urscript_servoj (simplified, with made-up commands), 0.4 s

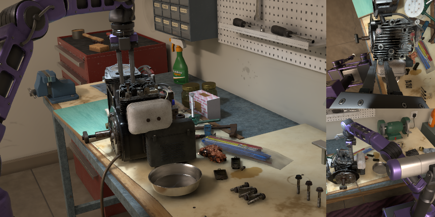R joints -49 41 -25 56 16 87 136, 505 359 270, -1 0 -100, 95 -30 -1, 21. Torso joints 118. Camera 34 -1009 663, 37 87 -32, 91 -41 -7
servoj([-0.8502, 0.7085, -0.4350, 0.9765, 0.2810, 1.5176, 2.3655])
rq_move(188)
set_torso([0.118])

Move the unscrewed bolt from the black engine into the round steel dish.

servoj([-0.8662, 0.7138, -0.4718, 0.9768, 0.3080, 1.5210, 2.5764])
rq_move(255)
